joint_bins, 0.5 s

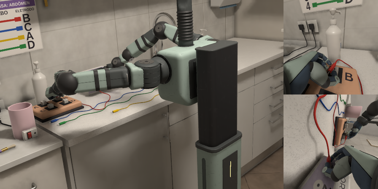R joints 113 -7 30 69 -9 0 -98, 656 96 39, 71 4 -70, -6 100 0, 2, tips 18 28 91, 15 47 92, 5 38 52, -9 36 47. L joints 95 66 76 96 25 21 -17, 641 321 63, 48 -54 -70, -78 -62 -5, 12, tips 14 -22 90, 15 -57 92, 5 -36 62, -8 -34 55. Torso joints 721. Base. Camera -902 1090 614, 72 -62 -33, -67 -74 -8

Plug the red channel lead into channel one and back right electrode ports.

124 127 127 119 128 123 128 0 128 123 132 127 133 133 128 127 128 128 128 128 128 128 128 127 128 128 128 37 128 128 128 128 128 128 128 128 128 128 128 128 128 128 128 128
